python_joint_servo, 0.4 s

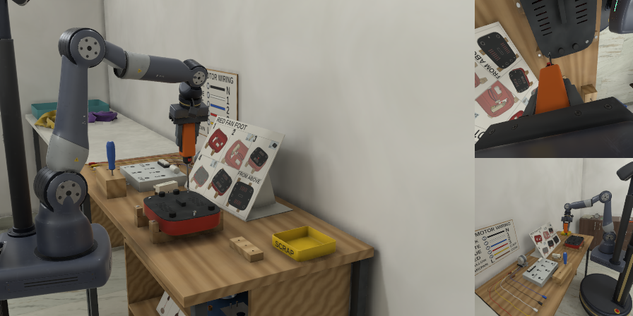R joints -21 18 81 16 79 -85, 431 206 251, -6 27 -96, -98 -22 0, 42. Torso joints 440. Base. Camera 144 -1387 617, 26 93 -25, 96 -27 0
arm.servo_j([-0.362, 0.318, 1.417, 0.283, 1.375, -1.478])
arm.gripper.move(0.042)
torso.move(0.440)
base.move(0.000, 0.000, 0.000)

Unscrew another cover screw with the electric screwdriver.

arm.servo_j([-0.367, 0.266, 1.439, 0.283, 1.406, -1.465])
arm.gripper.move(0.032)
base.move(0.000, 0.000, 0.001)
